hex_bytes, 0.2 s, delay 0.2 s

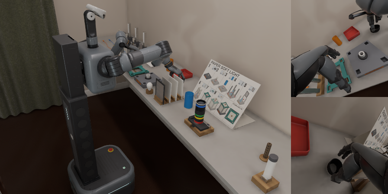R 231 847 1666, 0 100 0, 96 0 -29, 67, tips 16 5 124, 27 88 125, 6 89 125, -13 40 67. L -85 732 1812, 0 100 0, -84 0 -54, 96, tips 17 13 122, 29 -106 123, 6 -107 125, -18 -107 121. Base. Camera 902, 0 51 86, 100 0 0

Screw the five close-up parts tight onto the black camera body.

7FE7F982380080080051D800800800800800800800800800800800800800800800800800800000800800800800800800800800800800800800800800800
